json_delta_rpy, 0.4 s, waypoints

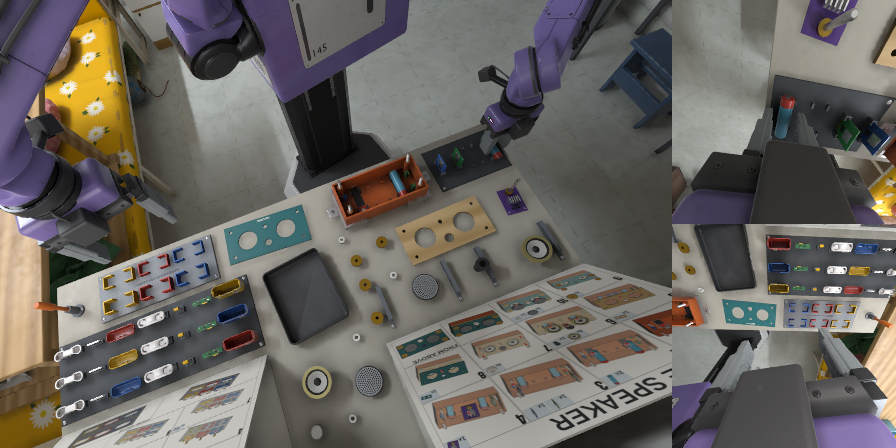R 335 -482 286, 0 0 -100, 0 -100 0, 94. L 434 184 29, -1 0 -100, -21 -98 0, 32. Base. Camera 643 -291 685, -36 11 -93, 54 83 -11

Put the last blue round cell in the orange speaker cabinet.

{"right": {"position": {"x": -0.1, "y": -0.1, "z": 0.0}}, "left": {"position": {"x": -0.8, "y": 0.1, "z": -9.5}, "rotation": {"roll": -0.1, "pitch": -0.1, "yaw": 0.0}}}
